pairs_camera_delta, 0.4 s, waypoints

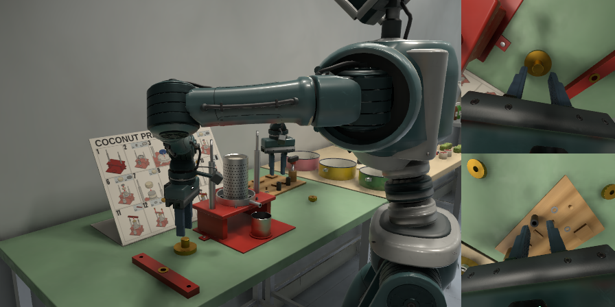R 166 64 1447, 0 97 23, -97 6 -25, 30. L -116 186 1022, 0 97 24, -27 23 -94, 38. Base. Camera 485, 0 -97 -24

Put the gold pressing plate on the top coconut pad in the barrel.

R: position x=+8 y=+11 z=+10 rotation rx=+0.4 ry=-0.1 rz=-0.1 | L: position x=+0 y=+0 z=+0 | base forward=+0 left=+0 turn_left=+0.0
